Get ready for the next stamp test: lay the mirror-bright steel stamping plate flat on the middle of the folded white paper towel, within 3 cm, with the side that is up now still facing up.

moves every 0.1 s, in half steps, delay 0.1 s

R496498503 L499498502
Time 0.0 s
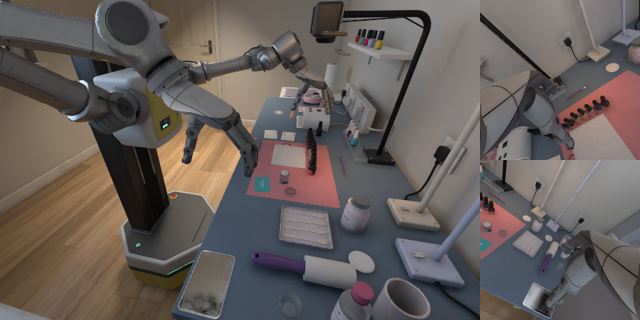C532 R487554336500600500597500477104t509490633i525612635m507613635r489613631e374496342 L564567443500600500403500523104t509510633i525388635m507387635r489387631e523535536

hold
Rr500489501
Rr499455493
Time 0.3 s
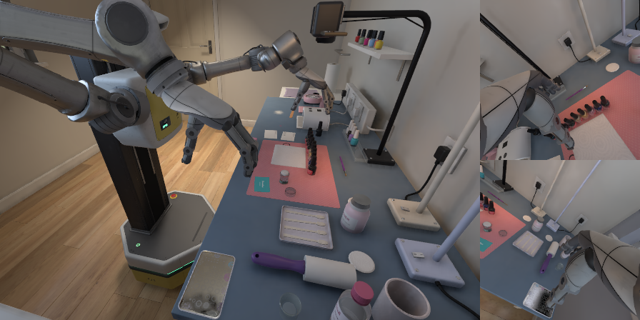C532 R487554336500600500597500477104t509490633i525612635m507613635r489611632e374496342 L564567443500600500403500523104t509510633i525388635m507387635r489387631e523535536

Ri501500500r499437468
R499498502r500446443
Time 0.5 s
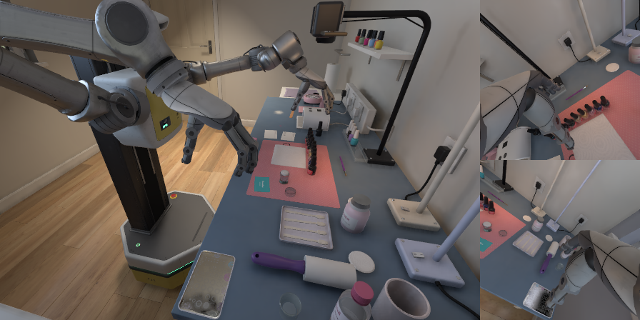C532 R487554336500600500597500477104t509490633i525612635m507613635r488568623e374496342 L564567443500600500403500523104t509510633i525388635m507387635r489387631e523535536

Rr501475449
Rr501495472 L498498504
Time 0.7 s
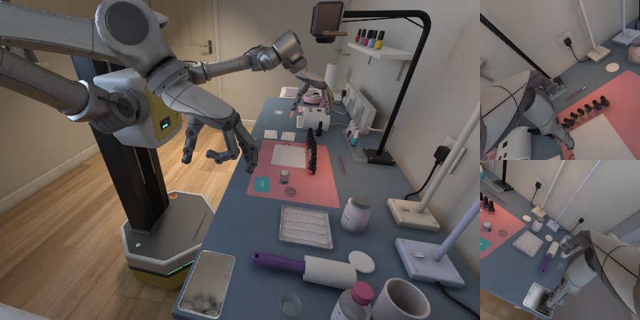C532 R488554336500600500597500477104t509490633i526612635m507613635r488543580e374496342 L564567443500600500403500523104t509510633i525388635m507387635r489387631e523535536

hold
hold
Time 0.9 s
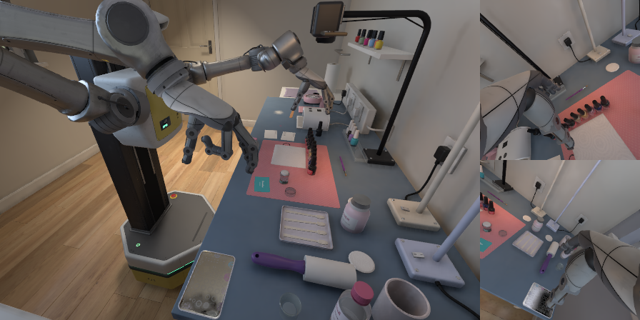C532 R488554336500600500597500477104t509490633i526612635m507613635r489543572e374496342 L564567444500600500403500523104t509510633i525388635m507387635r489387631e523535537

R498498504
R502506505499498502500
R506520505498492504500e518524473
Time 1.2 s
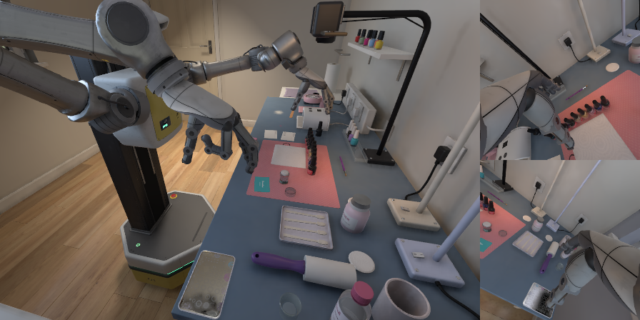C532 R488554336500600500597500477104t509490633i526612635m507613635r489543572e374497341 L564567444500600500403500523104t509510633i525388635m507387635r489387631e523535537

R512536506498488504500e524544458
R517548507500486504500e529560448
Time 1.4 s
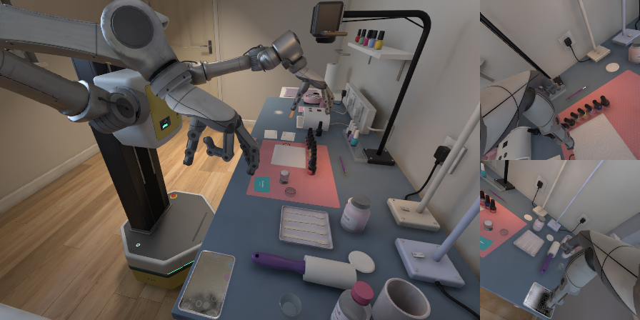C532 R489557337498600499598502480104t509490633i526612635m507613635r489543572e377501337 L564567444500600500403500523104t509510633i525388635m507387635r489387631e523535537

R517558507500484504500e533578441
R516564504499484502500e532596438
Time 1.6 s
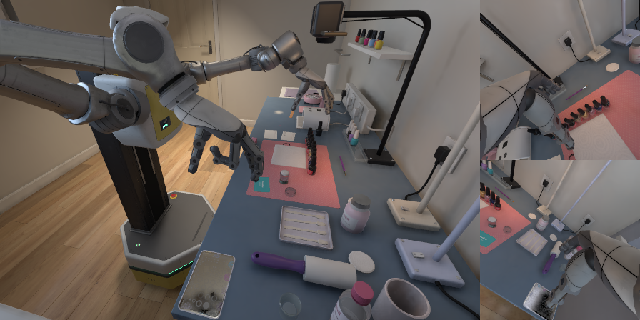C532 R491563337496600499599504485104t509490633i526612635m507613635r489543572e380508331 L564567444500600500403500523104t509510633i525388635m507387635r489387631e523535536

R513568500500486500500e527614440
R508570493501490498500e518630444
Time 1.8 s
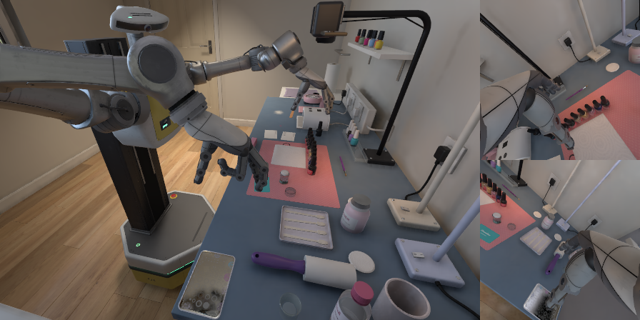C532 R493570337495600499600505491104t509490633i526612635m507613635r489543572e382519325 L564567444500600500403500523104t509510633i525388635m507387635r489387631e523535537

R499572484500494496500e509642453
R489572474500498496500e493646465
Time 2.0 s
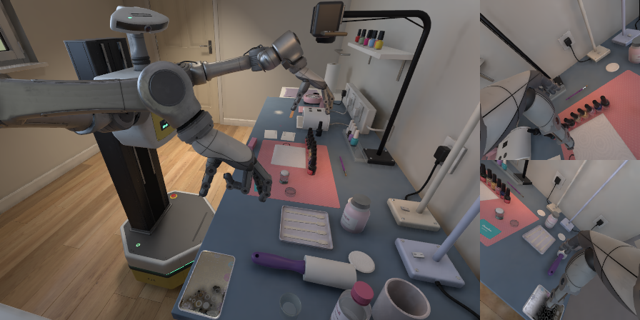C532 R494578336496600499600504495104t509490633i526612635m507613635r489543572e383535320 L564567444500600500403500523104t509510633i525388635m507387635r489387631e523535537

R479568467500504496500e483642480
R471564460501510494500e476632494
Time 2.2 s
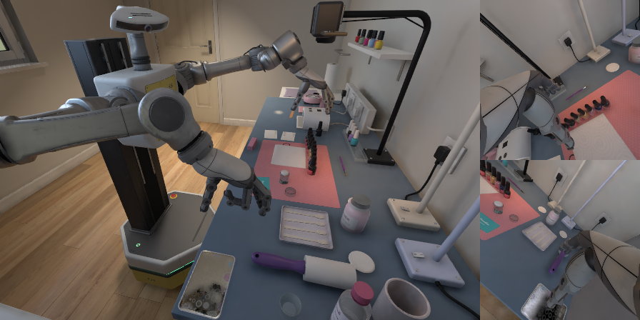C532 R493586333498600500600502495104t509490633i526612635m507613635r489543572e381550317 L564567443500600500403500523104t509510633i525388635m507387635r489387631e523535537

R464560456500514496500e468620506
R458556455499514497500e466604514
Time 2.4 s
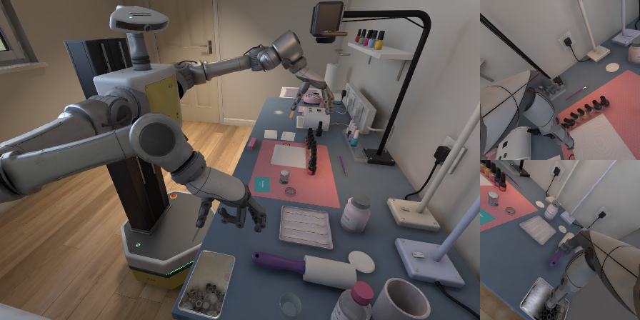C532 R490593328500600500599500490104t509490633i526612635m507613635r489543572e377564318 L564567444500600500403500523104t509510633i525388635m507387635r489387631e523535537

R457548457498514499500e464584517
R460540464498514499500e475568518
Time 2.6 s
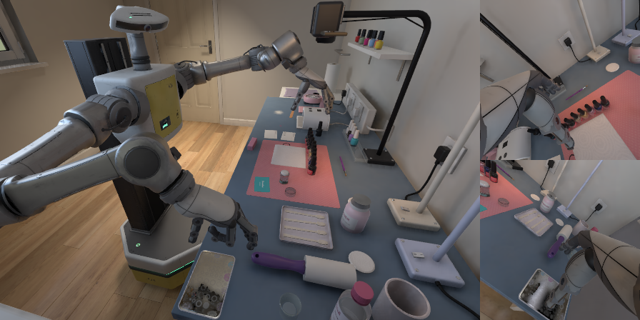C532 R485599322501600501599499484104t509490633i526612635m507613635r489543572e373574320 L564567444500600500403500523104t509510633i525388635m507387635r489387631e523535537

R470526475498512499500e481548515
R480514487499508502500e491526509
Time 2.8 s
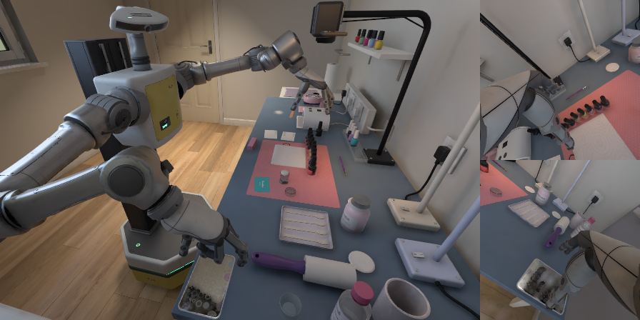C532 R481603318502600500598498479104t509490633i526612635m507613635r489543572e370580322 L564567444500600500403500523104t509510633i525388635m507387635r489387631e523535537

R492504498e499508502
Re504496497
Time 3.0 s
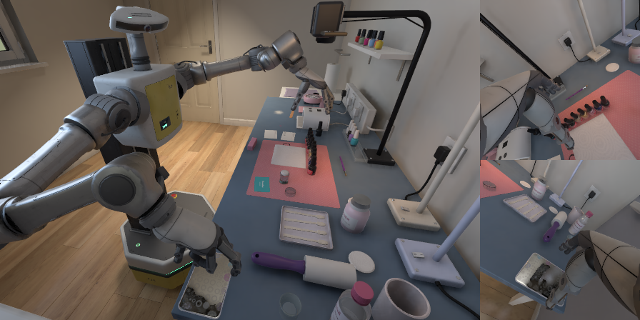C532 R479604317502600500597499477104t509490633i526612635m507613635r489543572e369581323 L564567444500600500403500523104t509510633i525388635m507387635r489387631e523535537

hold
hold
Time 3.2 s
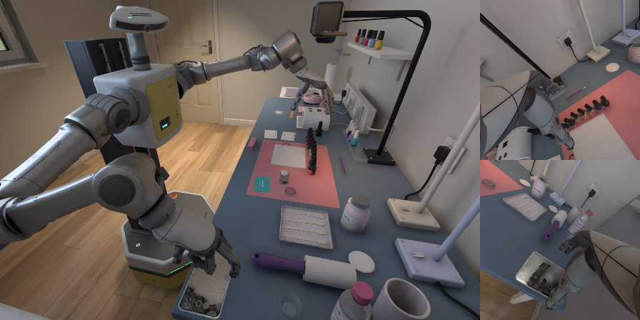C532 R479604317501600500597499477104t509490633i526612635m507613635r489543572e369581323 L564567444500600500403500523104t509510633i525388635m507387635r489387631e523535537

hold
hold
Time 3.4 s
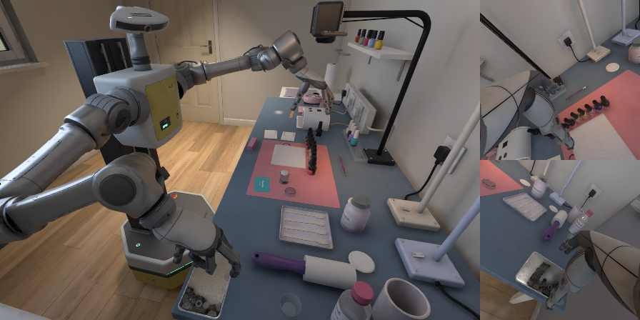C532 R479604317501600500597499477104t509490633i526612635m507613635r489543572e369581323 L564567444500600500403500523104t509510633i525388635m507387635r489387631e523535537

hold
R498494504
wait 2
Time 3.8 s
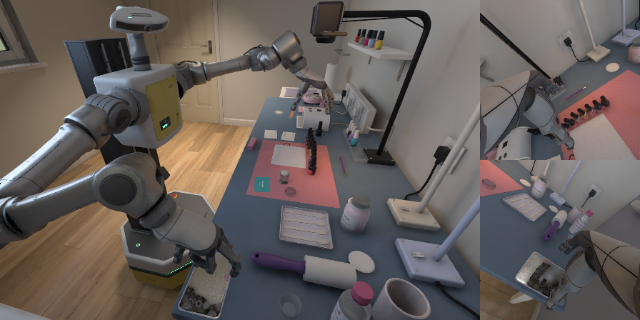C532 R479604317501600500597499477104t509490633i526612635m507613635r489543572e370580322 L564567444500600500403500523104t509510633i525388635m507387635r489387631e523535537

hold
R498506504t501505501i500497501m500497500
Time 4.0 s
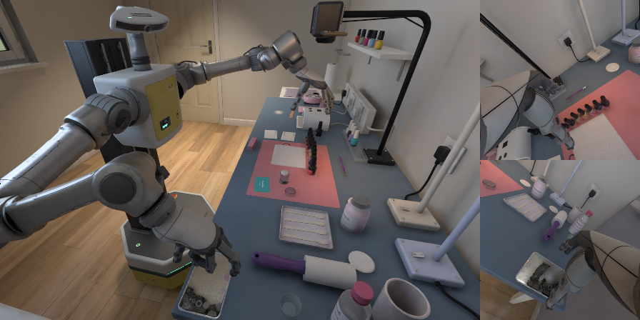C532 R479604317501600500597499477104t509490633i526612635m507613635r489543572e370580322 L564567444500600500403500523104t509510633i525388635m507387635r489387631e523535537

R498516504t501507501i500495501m500494500
R499530502i500493500m500491500
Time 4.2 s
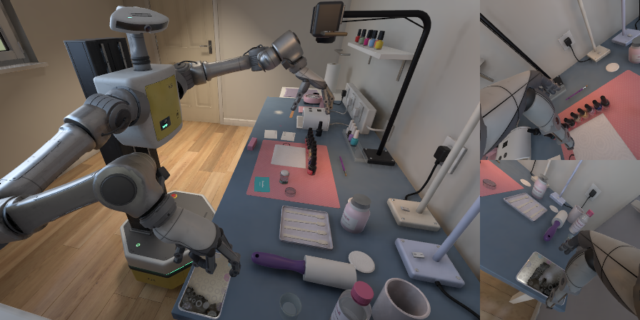C532 R479606318501600500597499477099t509494634i526609636m506610635r489543572e369581323 L564567444500600500403500523104t509510633i525388635m507387635r489387631e523535537

R501538503t501504500i500497500m500495500
R501542503t501503500i500497499m500495500
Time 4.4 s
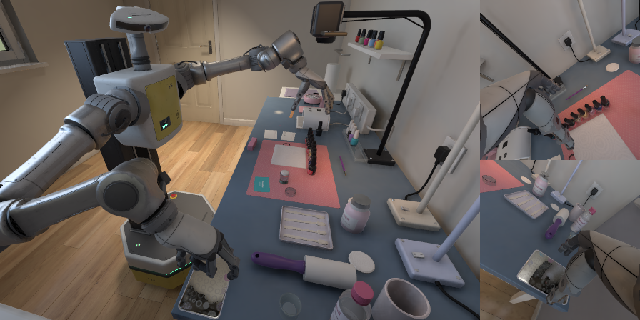C532 R479610318501600500597499477092t510497634i526605636m506605635r489543572e369584324 L564567444500600500403500523104t509510633i525388635m507387635r489387631e523535537

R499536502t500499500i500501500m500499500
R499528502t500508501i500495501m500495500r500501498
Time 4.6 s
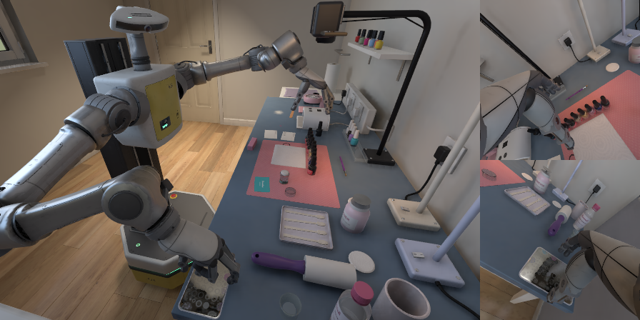C532 R480615318501600500597499477089t510498634i526604635m506603635r489543572e369586324 L564567444500600500403500523104t509510633i525388635m507387635r489387631e523535537

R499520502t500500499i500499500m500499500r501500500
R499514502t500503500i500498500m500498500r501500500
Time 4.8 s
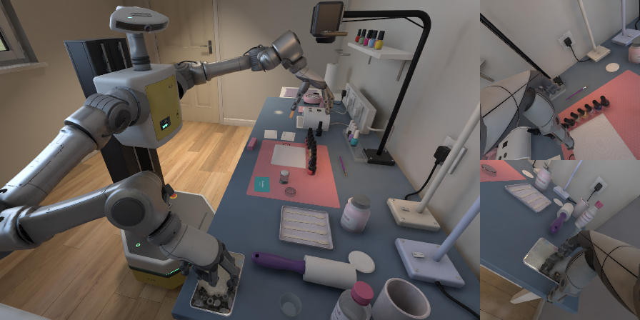C532 R480617318501600500597499477083t511502635i526602636m506601635r489544571e368587325 L564567444500600500403500523104t509510633i525388635m507387635r489387631e523535537

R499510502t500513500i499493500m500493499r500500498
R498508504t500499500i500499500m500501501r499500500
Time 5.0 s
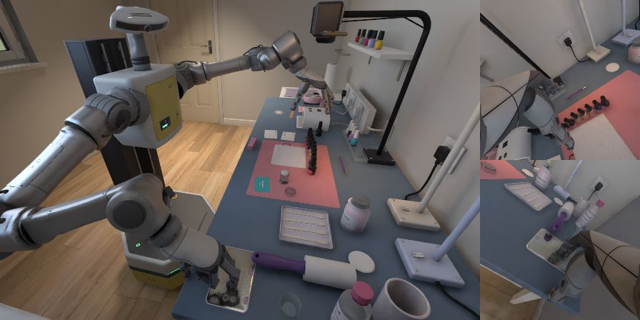C532 R480618318502600499597498477081t511504634i526601636m506600635r490543571e368588325 L564567444500600500403500523104t509510633i525388635m507387635r489387631e523535537

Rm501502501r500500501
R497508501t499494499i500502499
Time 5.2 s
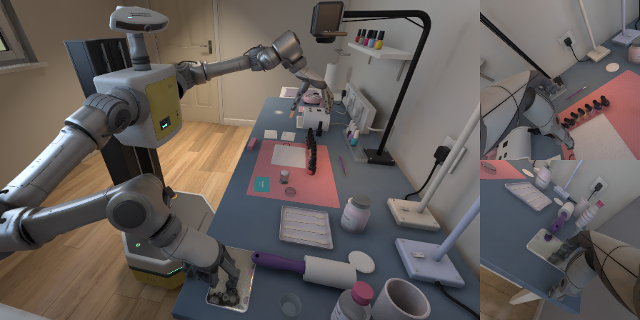C532 R480618318502600499597498477081t511503634i525601636m506599635r489543571e368588325 L564567444500600500403500523104t509510633i525388635m507387635r489387631e523535537

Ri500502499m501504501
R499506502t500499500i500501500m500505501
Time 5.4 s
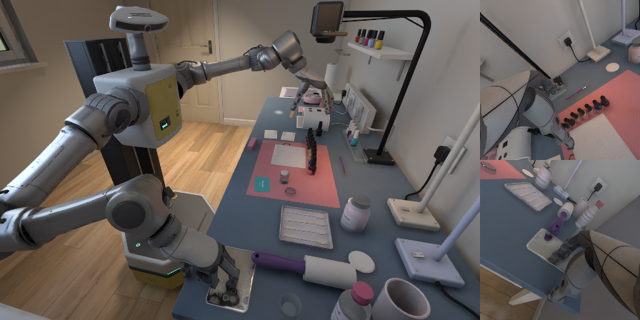C532 R480618318502600499597497477085t510500634i525602635m507599635r489543572e368588325 L564567444500600500403500523104t509510633i525388635m507387635r489387631e523535536

R499496502m500505501
R503484504m500506501
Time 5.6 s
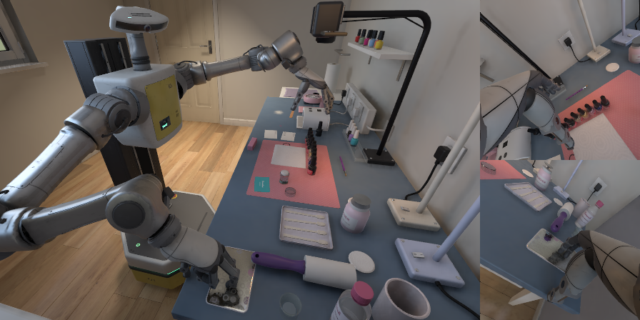C532 R480618318502600499597498477087t510500634i525603635m507602635r490543572e368588325 L564567444500600500403500523104t509510633i525388635m507387635r489387631e523535536

R525474504i500499500
R550472508500500500500m500499500
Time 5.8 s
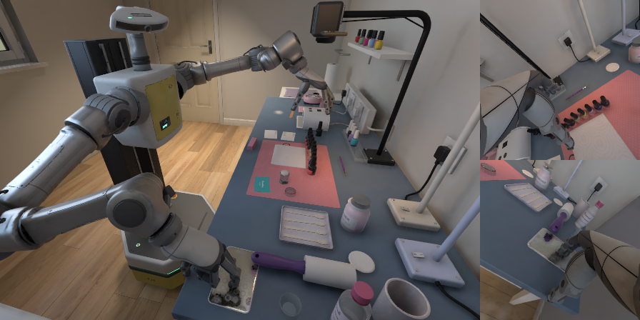C532 R482615318501600500597499477088t510500634i525602636m507605636r490543572e371586324 L564567443500600500403500523104t509510633i525388635m507387635r489387631e523535537

R561486509m500498500
R554502508m500497500
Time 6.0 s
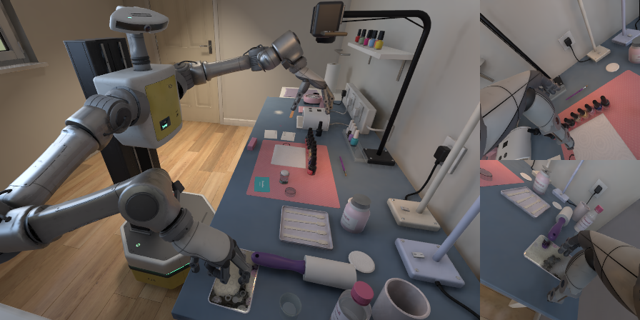C532 R489614319501600500597499477087t510500634i525601636m507604636r490543572e377585322 L564567444500600500403500523104t509510633i525388635m507387635r489387631e523535537

R531512505
R510518503
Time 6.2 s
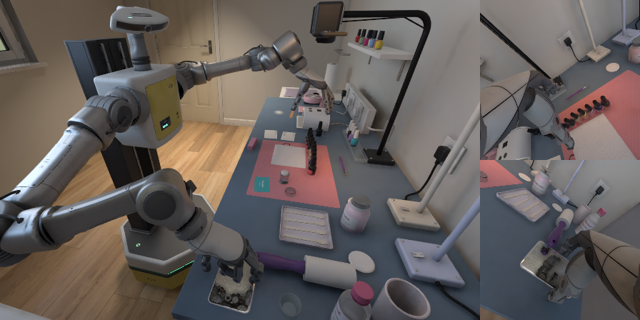C532 R493615319501600500597499477086t510500634i525602636m507602636r490543572e381586321 L564567444500600500403500523104t509510633i525388635m507387635r489387631e523535537

R498518504
R498516504
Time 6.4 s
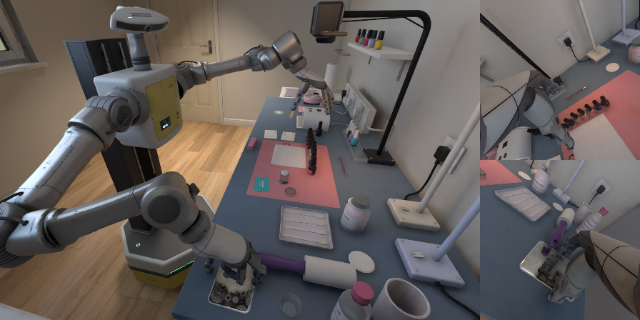C532 R493617319501600500597499477086t510500634i525602636m507602635r490543572e381587322 L564567444500600500403500523104t509510633i525388635m507387635r489387631e523535537

R498510504
hold
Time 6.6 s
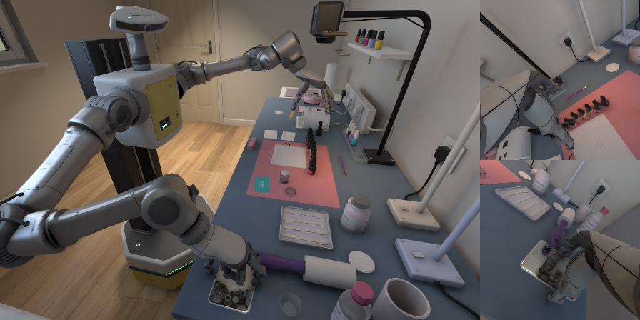C532 R493618319502600499597497477086t510500634i525602636m506602635r490543572e381588322 L564567444500600500403500523104t509510633i525388635m507387635r489387631e523535537

hold
Rt500501500m501501501
hold
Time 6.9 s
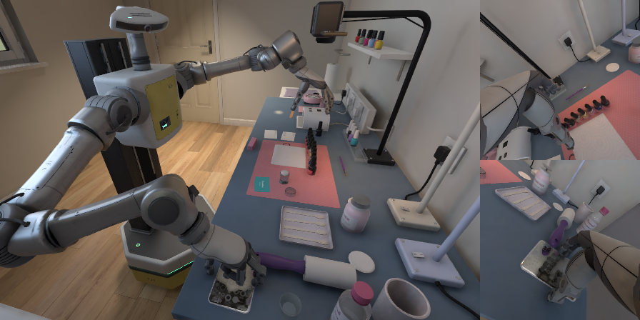C532 R493618319503600499597497477086t510499634i525602636m507601635r490543572e381588322 L564567444500600500403500523104t509510633i525388635m507387635r489387631e523535537

R497498501
R499490502
R501486503
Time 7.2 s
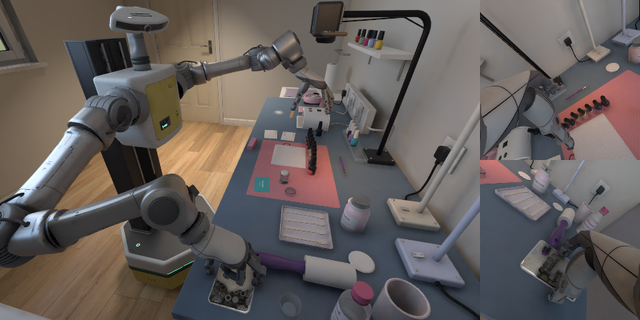C532 R493617319502600499597498477086t510500634i525602636m507602635r490543572e381587322 L564567444500600500403500523104t509510633i525388635m507387635r489387631e523535536

R503486504
R505492503500504500500
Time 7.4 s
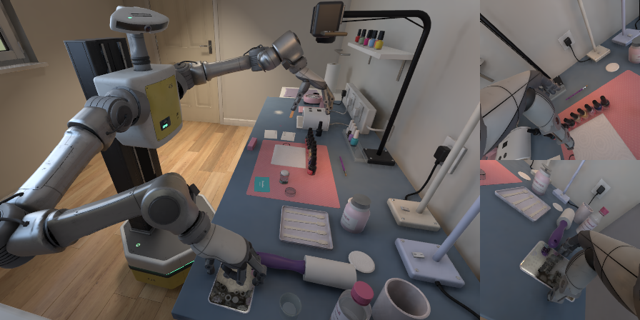C532 R494616319502600500597498477086t510500634i525602636m507603636r490543572e382586321 L564567443500600500403500523104t509510633i525388635m507387635r489387631e523535537

R509498500500506500500
R506504501500506500500
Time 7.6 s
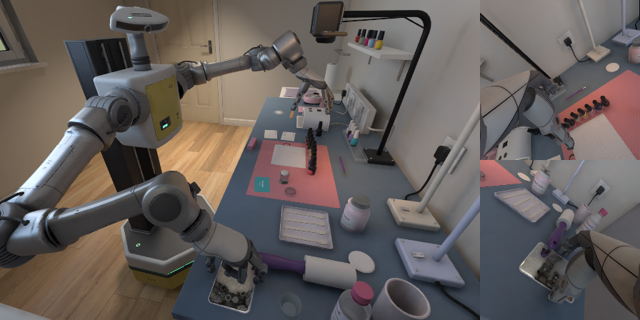C532 R494616319502600500597498475086t510500634i525602636m507603636r490543572e383587321 L564567444500600500403500523104t509510633i525388635m507387635r489387631e523535537

R502510501
R499512502500500500500
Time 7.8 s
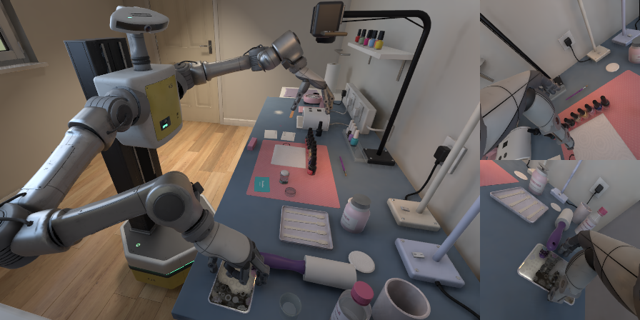C532 R495617319501600500596499473086t510500634i525602636m507603636r490543572e384588321 L564567444500600500403500523104t509510633i525388635m507387635r489387631e523535537

R497510501
R496508503m499500500
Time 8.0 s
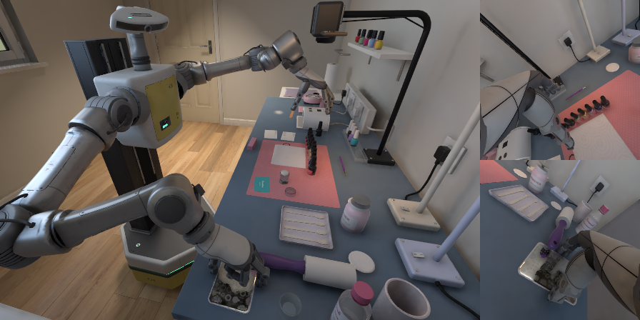C532 R495618319502600500596498474086t510500634i525602636m507602636r490543572e383588322 L564567444500600500403500523104t509510633i525388635m507387635r489387631e523535537

Rm499499500
hold
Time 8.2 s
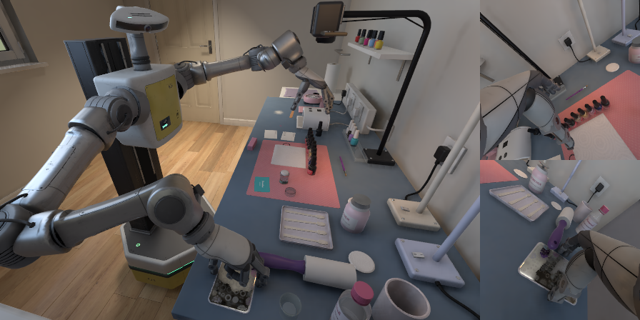C532 R495618319501600499597499474086t510500634i525602636m507603635r490543572e384588322 L564567444500600500403500523104t509510633i525388635m507387635r489387631e523535537

Rm500499500
R497506501t500501500i500499500m500498500
Rt501505500i500495500m500495500
hold
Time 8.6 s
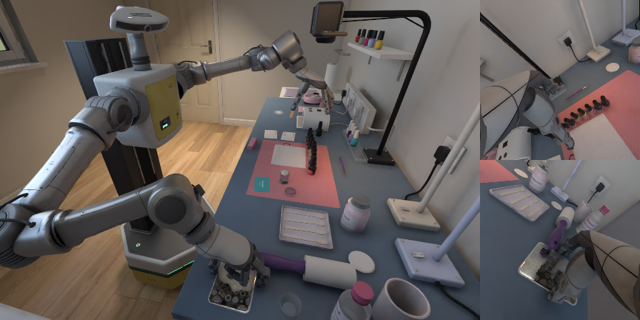C532 R495618319501600500597499474085t510500634i525600635m507602635r490543572e384588321 L564567444500600500403500523104t509510633i525388635m507387635r489387631e523535536

Ri500495500m500495500
Rt501507500i500495500m500494500
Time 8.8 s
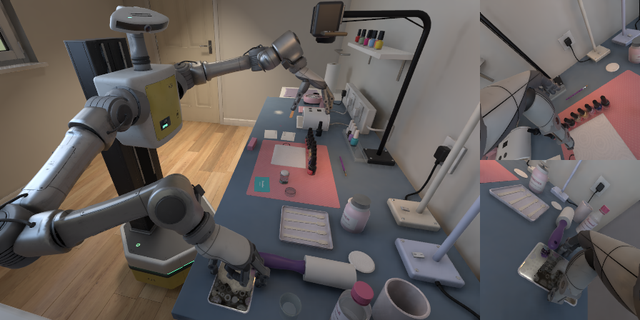C532 R495618319501600500596499474083t510500633i525597635m507601635r490543572e384588322 L564567444500600500403500523104t509510633i525388635m507387635r489387631e523535536

Ri500495500
Rt501507501i500495500m500494501
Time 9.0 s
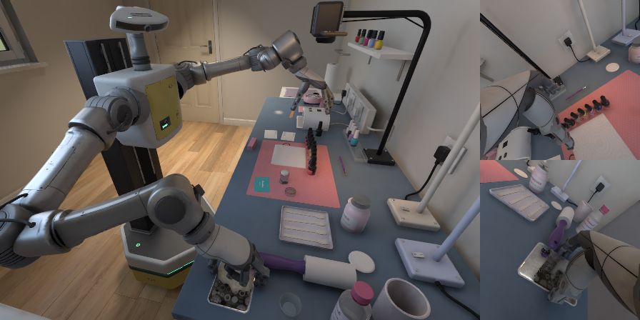C532 R495618319501600500596499474078t511502633i525595635m507598635r490543572e384588322 L564567444500600500403500523104t509510633i525388635m507387635r489387631e523535536

Rt501507501i500495500m500495501
Ri500495500m500495500
Ri500495500m500495500
Ri500499500m500495500
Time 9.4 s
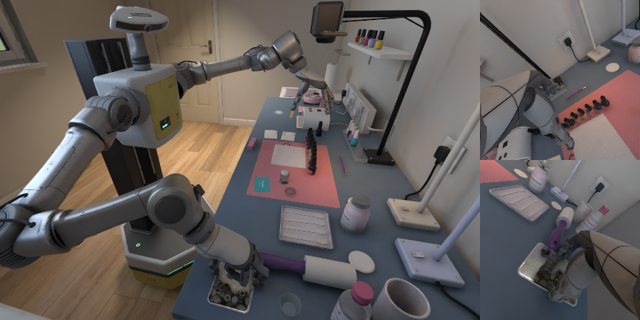C532 R495618319502600499596498474074t511503634i526592635m507595635r490543572e384588322 L564567444500600500403500523104t509510633i525388635m507387635r489387631e523535536

Rm500495500
hold
Rm500499500
Rt500511500i500495500m500495500r500500499
Rt501523500i499489500m500490499r500500497
Rt502532497i499484499m500485498
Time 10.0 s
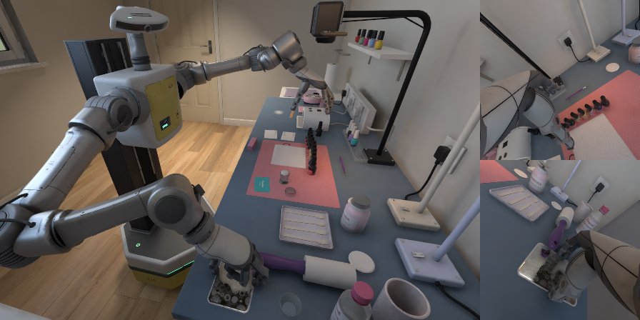C532 R495618319501600500596498474072t511505634i526591635m507594635r490543571e384588321 L564567444500600500403500523104t509510633i525388635m507387635r489387631e523535536

Rt502530497r500500497
R497506501t502529497r500500497
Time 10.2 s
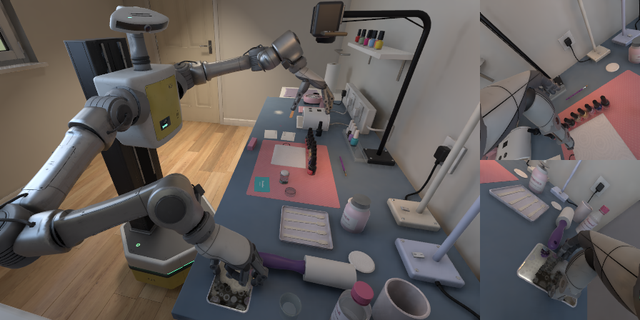C532 R495618319501600500596499474070t511506634i526590635m507593635r490543569e384588321 L564567444500600500403500523104t509510633i525388635m507387635r489387631e523535536

Rt502529497r500500497
Rt502529497r500500497
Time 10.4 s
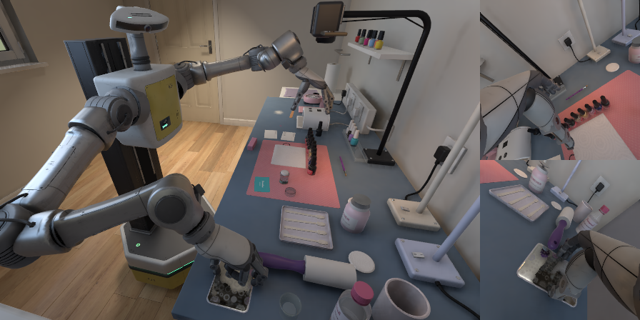C532 R495618319501600500596499473069t511506634i526590635m507593635r490543567e384588321 L564567444500600500403500523104t509510633i525388635m507387635r489387631e523535536

R497504501t502529497r500500497
R497500501t502529497r500501497
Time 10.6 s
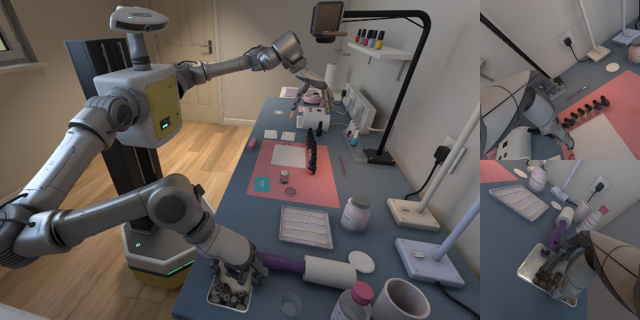C532 R495618319501600500596499473069t511506634i526590635m507593635r490543565e384588321 L564567444500600500403500523104t509510633i525388635m507387635r489387631e523535536

R497498501t502529497r500501497
R496496503t501529497
